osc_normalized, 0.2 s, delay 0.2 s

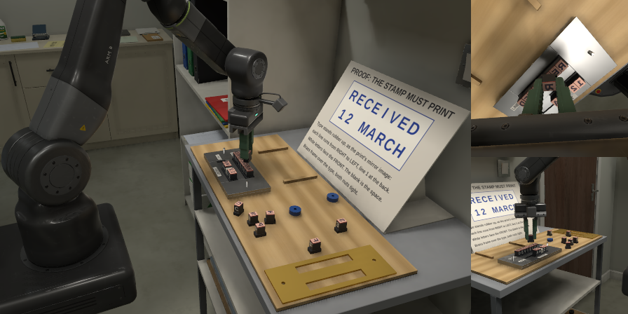R 515 115 82, 0 0 -100, -73 -68 1, 17. Base. Camera 108 -727 554, 36 81 -46, 91 -41 0

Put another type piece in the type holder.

[-0.087, 0.127, -0.014, -0.003, -0.001, -0.443, 0.78, 0.000, 0.000, 0.000]
